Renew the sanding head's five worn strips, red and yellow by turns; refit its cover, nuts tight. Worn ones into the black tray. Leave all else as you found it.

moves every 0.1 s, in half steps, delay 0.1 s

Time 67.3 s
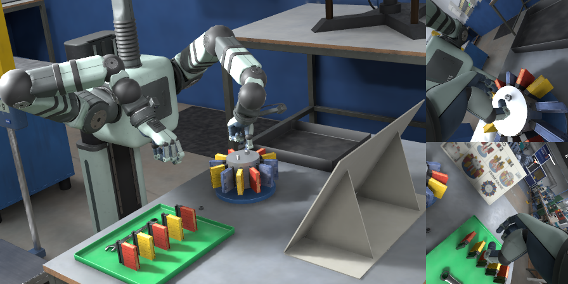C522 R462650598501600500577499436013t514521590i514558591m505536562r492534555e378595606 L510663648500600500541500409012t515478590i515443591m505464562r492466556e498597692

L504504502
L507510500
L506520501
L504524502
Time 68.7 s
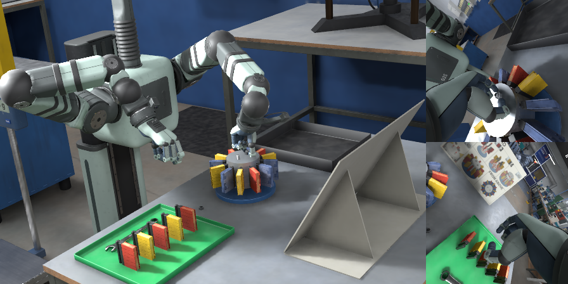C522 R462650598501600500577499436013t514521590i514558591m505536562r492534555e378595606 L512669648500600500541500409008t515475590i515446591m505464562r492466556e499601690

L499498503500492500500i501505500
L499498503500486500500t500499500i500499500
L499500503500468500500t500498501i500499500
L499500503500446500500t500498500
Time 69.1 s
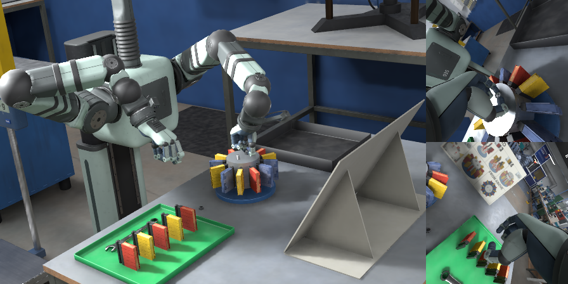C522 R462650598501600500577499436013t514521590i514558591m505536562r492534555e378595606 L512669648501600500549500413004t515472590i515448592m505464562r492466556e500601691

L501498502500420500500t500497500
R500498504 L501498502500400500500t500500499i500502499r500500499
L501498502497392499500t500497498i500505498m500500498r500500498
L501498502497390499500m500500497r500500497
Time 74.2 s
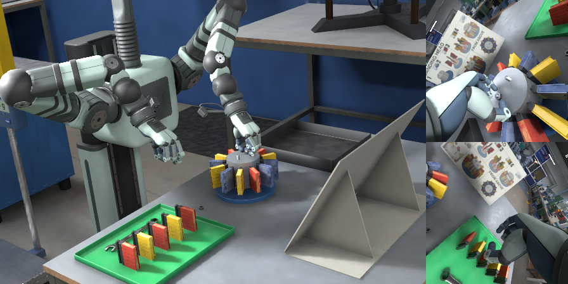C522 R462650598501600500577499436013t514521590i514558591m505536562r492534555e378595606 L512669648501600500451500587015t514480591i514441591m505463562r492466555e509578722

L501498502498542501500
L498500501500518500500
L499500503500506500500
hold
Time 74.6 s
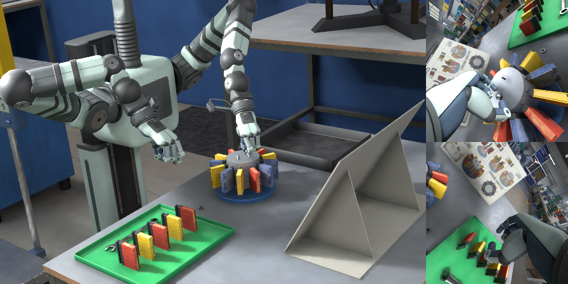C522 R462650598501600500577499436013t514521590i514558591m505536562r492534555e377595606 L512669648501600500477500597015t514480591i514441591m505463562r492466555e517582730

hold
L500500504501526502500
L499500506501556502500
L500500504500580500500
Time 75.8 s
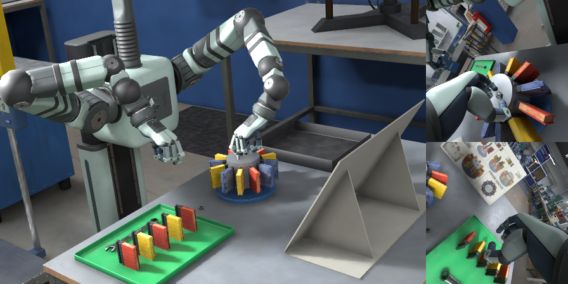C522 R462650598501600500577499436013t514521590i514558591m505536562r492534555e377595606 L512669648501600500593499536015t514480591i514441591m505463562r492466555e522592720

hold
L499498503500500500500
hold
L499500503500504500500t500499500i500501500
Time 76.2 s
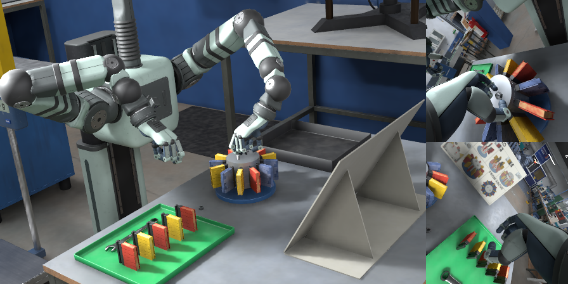C522 R462650598501600500577499436013t514521590i514558591m505536562r492534555e377595606 L512669648500600500595500531015t514480591i514441591m505463562r492466555e521593718

L499500503500526500500
L501500502500552500500t500497499i501504499m500500499r500500499
L501500502500576500500t499500500i500500501m500500501r500501500
L498500501500590500500t500498499i500502499m500501500
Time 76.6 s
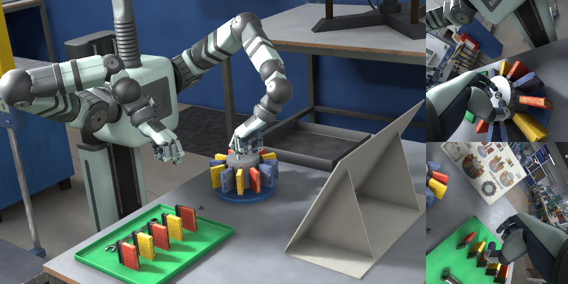C522 R462650598501600500577499436013t514521590i514558591m505536562r492534555e377595606 L512669648500600500600500505012t514478590i515444591m505463561r492466555e519594713

L497500502500596500500t500500501i500499500m500500501r500500501
L497500502500598500500t500500501
L498498504500596500500t500501500e440518436
L498500504502592499500
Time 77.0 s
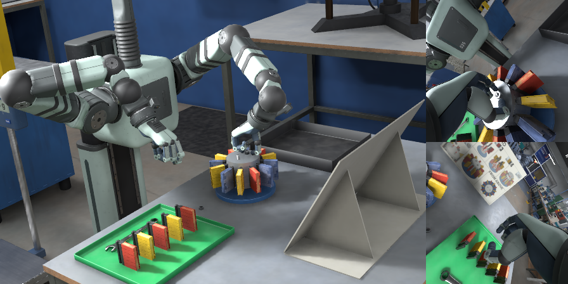C522 R462650598501600500577499436013t514521590i514558591m505536562r492534555e378595606 L512669648500600500578500438012t514478591i515443591m505463562r492466556e509599698

L499500503502572499500
L499500503500546500500e480516480
L500498504500522500500
hold
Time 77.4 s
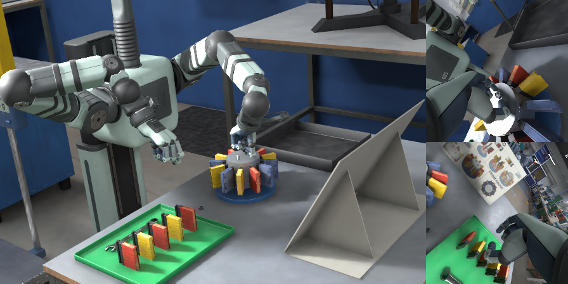C522 R462650598501600500577499436013t514521590i514558591m505536562r492534555e378595606 L512669648500600500542500409013t514478590i515443591m505463563r492466556e499601690

hold
hold
hold
hold
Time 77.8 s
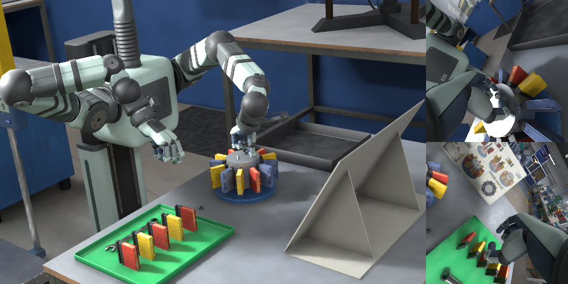C522 R462650598501600500577499436013t514521590i514558591m505536562r492534555e378595606 L512669648500600501541500409013t514478590i515443591m505463563r492466556e499601690

L499500503498494501500t500497500i500503500
L498498501498488501500t500495500i500504500
L499498503500486500500i500504500
L499498503500486500500i500504500
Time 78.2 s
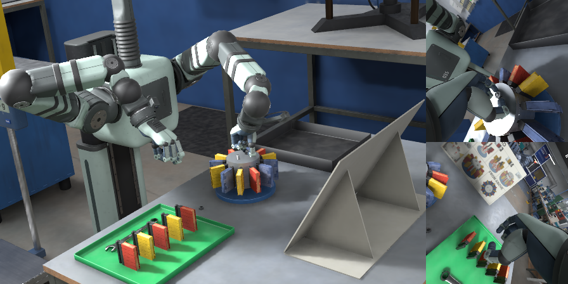C522 R462650598501600500577499436013t514521590i514558591m505536562r492534555e378595606 L512669648500600500546500411008t514475590i515446591m505463563r492466556e500601691

L499500503500486500500i500504500
L499500503499482498500t500499500i500502500
L499498503499466498500t500498500i500499500
L501498502500446500500t500498500
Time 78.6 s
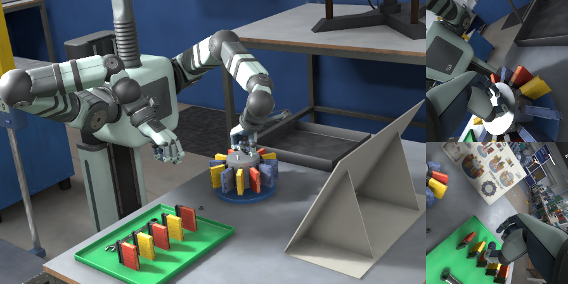C522 R462650598501600500577499436013t514521590i514558591m505536562r492534555e378595606 L512669648501600500557500418005t514473590i515448592m505463563r492466556e502601692

L502500503500418500500t500497500
L503500505500396500500t500497500
L502498506497386499500t501500500i500501500
L499498506497384499500t501498498i500504498m500500499r500500499
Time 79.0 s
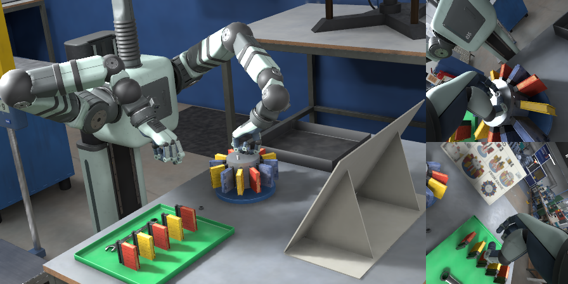C522 R462650598501600500577499436013t514521590i514558591m505536562r492534555e378595606 L512669648500600501595500470003t514471591i515446591m505463563r492466556e511598701

L499498506499384498500t501496497i501506498m500500497r500500497
L499498503500386500500t501495497i501506498
L499498503497386499500m500500497r500500498e530480588
L500500504497384499500m500500497r500500498
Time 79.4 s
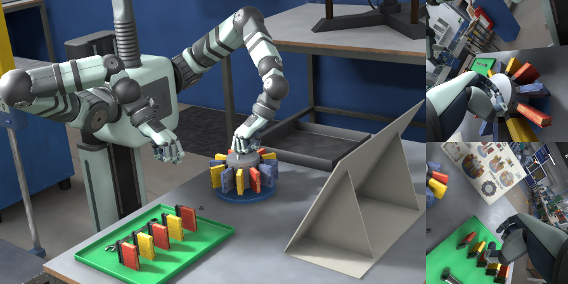C522 R462650598501600500577499436013t514521590i514558591m505536562r492534555e377595606 L512669648500600501585499553002t515471590i515449591m505463560r492466553e521591721

L500500504499384498500t500495498i501505498r500500498
L499500503499384498500m500500497r500500498
L499500503499386498500r500500498
L499500503499388498500e453462468
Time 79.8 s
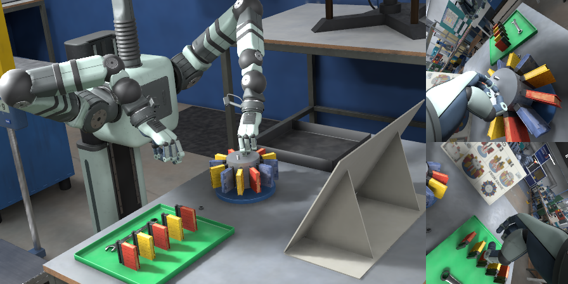C522 R462650598501600500577499436013t514521590i514558591m505536562r492534555e377595605 L512669649500600500515500599002t514470590i515448591m505463556r492466551e522585733

L498500501499390498500i501506497m500500498r500500498
L498500501499392498500
L498500501499390498500
L498498501500386500500m500499498r500499499
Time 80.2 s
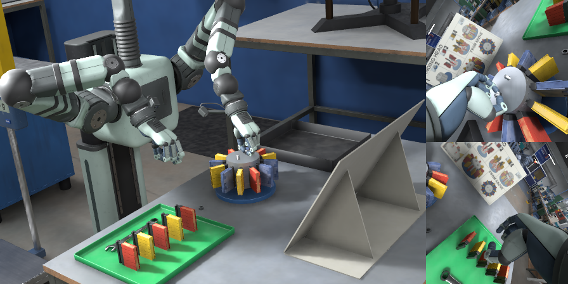C522 R462650598501600500577499436013t514521590i514558591m505536562r492534555e378595605 L512669649500600500438500579002t514470590i515448591m505463554r492466549e508577723

L498498501497394499500
L498498501497410499500e445526428
L499500503500432500500
L499500503500452500500t501495498r500499499e482526461
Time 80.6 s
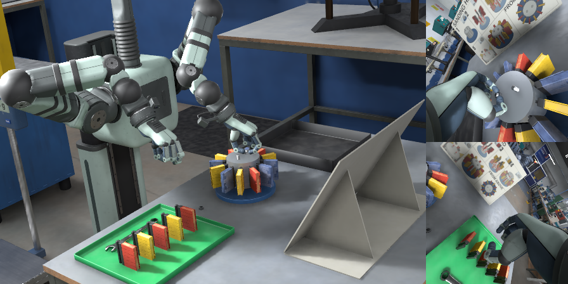C522 R462650598501600500577499436013t514521590i514558591m505536562r492534555e378595606 L511669648500600500402500518002t514470590i515448591m505462552r492465548e492578705

L498500504500472500500
L498500504500488500500
hold
hold
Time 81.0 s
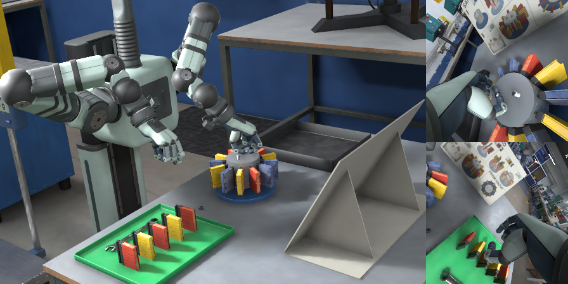C522 R462650598501600500577499436013t514521590i514558591m505536562r492534555e378595606 L511669648500600500400500500002t515470590i515448591m505462552r492464547e489582700

L499500503500502500500
L499500503500506500500t500498499i500503499
L499500503500524500500t500501500i500500501
L499500503500548500500i500499500
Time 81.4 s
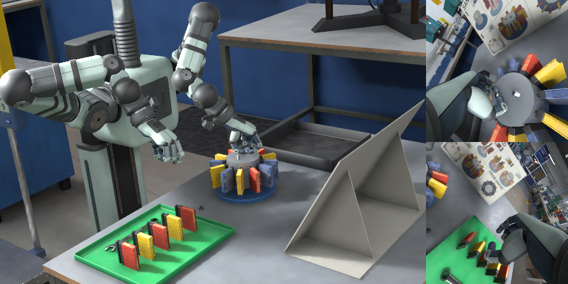C522 R462650598501600500577499436013t514521590i514558591m505536562r492534555e378595606 L511669648501600500400501504003t515470590i515448591m505462552r492464547e489582700

L500498504501580502500t500501500
L500500504501604502500t500501500i500499499e579482582
L502500503498610501500t500502500i500498500
L502500503498608501500t500505500i500496500
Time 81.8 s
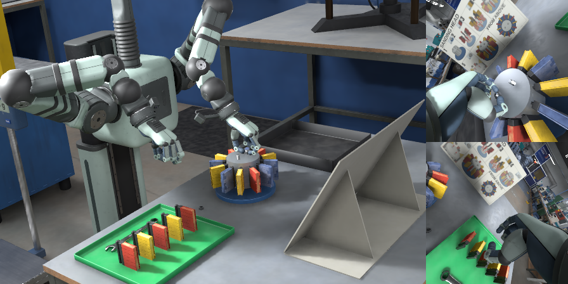C522 R462650598501600500577499436013t514521590i514558591m505536562r492534555e378595606 L511669648500600501422500562005t515472590i515446591m505462552r492464547e499577712

L502500503501610502500t500504501e575516587
L502500503501612502500t500502500
L501498502501614502500t500501500
L503500501499616503500
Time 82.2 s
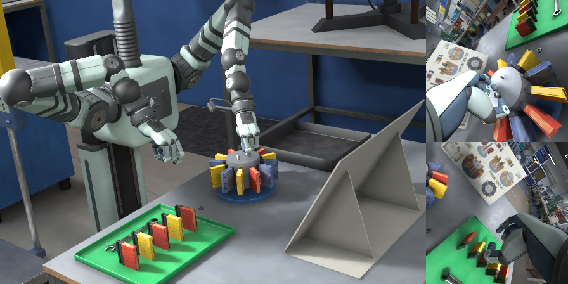C522 R462650598501600500577499436013t514521590i514558591m505536562r492534555e378595606 L512669649500600501491499600011t515476590i515443591m505462552r492464547e516580730

L503500501499618503500
L503500501501618502500t500501500i500501500m500501503r500501502
L500500500500618500500
L498498501498618501500
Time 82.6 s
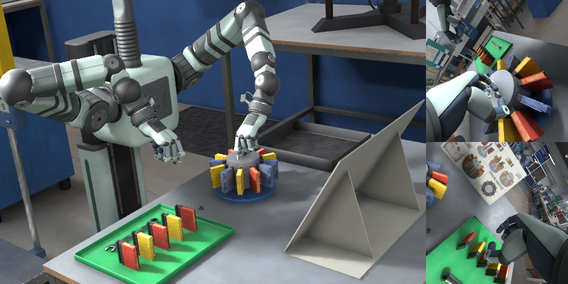C522 R462650598501600500577499436013t514521590i514558591m505536562r492534555e378595606 L512669648500600501571499571011t515476590i515443591m505463554r492465548e523588729

L498498501501618502500m500500502r500500502
L498500501503616501500i499500500m500500504r500501503
L497500502501616502500t499501500m500500505r500501504
L497498502501616502500t500501500m500500504r500501504
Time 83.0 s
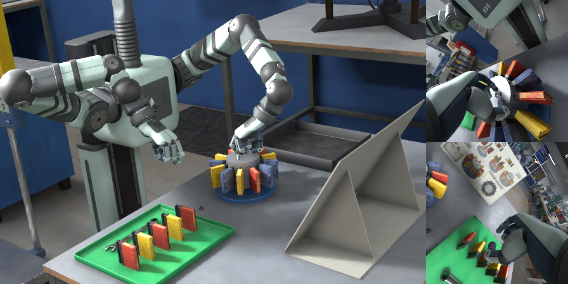C522 R462650598501600500577499436013t514521590i514558591m505536562r492534555e377595606 L512669648500600500600500491011t515477590i515444591m505463558r492466551e517595710

L498498504500618500500m500500503r500500503
L498500504500616500500r500500502
L498498504502592499500e444516450
L498498504502560499500i500499500m500500501r500500501
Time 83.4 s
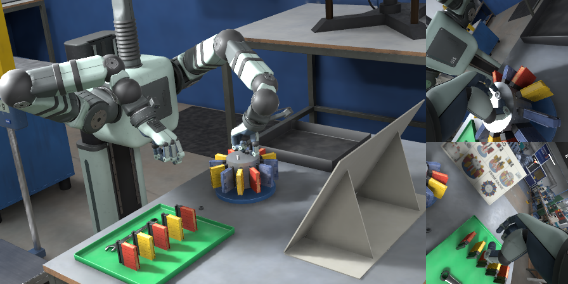C522 R462650598501600500577499436013t514521590i514558591m505536562r492534555e378595606 L512669648500600500558500418011t514477590i514444591m505463562r492466555e505601694

L499498503500530500500
L500500504500510500500
L500500504
hold
